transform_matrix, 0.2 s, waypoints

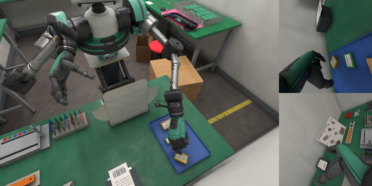R 483 -220 365, 86 34 -38, 25 -93 -26, 96, tips 15 -12 123, 21 106 124, 4 106 125, -13 107 122, -28 104 102. L 732 86 71, 55 34 -76, -52 85 0, 44, tips 15 -6 124, 15 -87 125, 6 -43 75, -10 -40 66, -21 -39 60. Base. Camera 839 -169 692, -57 28 -77, 46 89 -3
right matrix: 0.437 0.254 0.863 0.483 -0.125 -0.933 0.338 -0.220 0.891 -0.256 -0.376 0.365; gripper: 0.096; thumb: 0.015 -0.012 0.123; index: 0.021 0.106 0.124; middle: 0.004 0.106 0.125; ring: -0.013 0.107 0.122; little: -0.028 0.104 0.102
left matrix: -0.650 -0.521 0.553 0.732 -0.395 0.853 0.340 0.086 -0.650 0.002 -0.760 0.071; gripper: 0.044; thumb: 0.015 -0.006 0.124; index: 0.015 -0.087 0.125; middle: 0.006 -0.043 0.075; ring: -0.010 -0.040 0.066; little: -0.021 -0.039 0.060
base: 0.000 0.000 0.000

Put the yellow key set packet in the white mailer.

right matrix: 0.436 0.255 0.863 0.483 -0.125 -0.932 0.339 -0.220 0.891 -0.256 -0.375 0.365
left matrix: -0.600 -0.594 0.536 0.757 -0.450 0.805 0.387 0.065 -0.661 -0.009 -0.750 0.069; middle: 0.006 -0.043 0.074; little: -0.021 -0.039 0.059
base: 0.001 0.000 0.000
